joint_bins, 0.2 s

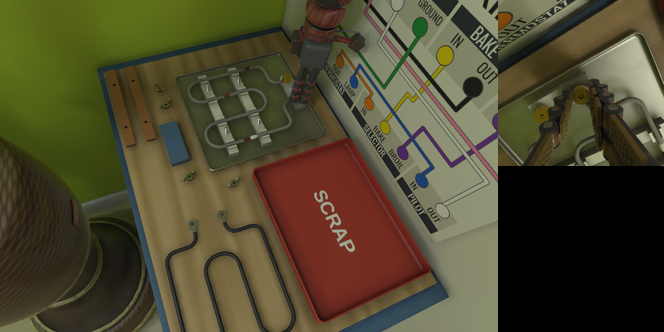R joints -9 46 21 58 0 56 -148, 776 122 64, 0 0 -100, -39 -92 0, 22. Torso joints 261. Camera 473 -305 651, 19 41 -89, 95 -30 7

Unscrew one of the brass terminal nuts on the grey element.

128 128 128 128 128 129 108 73 128
